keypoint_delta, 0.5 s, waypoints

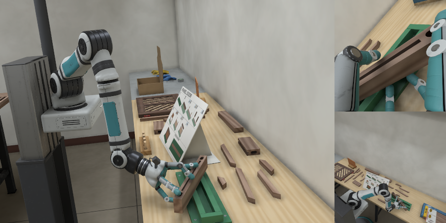R 21 580 1091, 87 38 -31, -35 93 13, 69, tips 0 -42 147, 106 -35 135, 25 34 146, -26 35 147, -105 -34 136. Base. Camera 644, -2 27 96, 100 8 0

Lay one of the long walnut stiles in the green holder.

R470478512501504507503495502t500499500i503499497m500500500r501499500l495499496
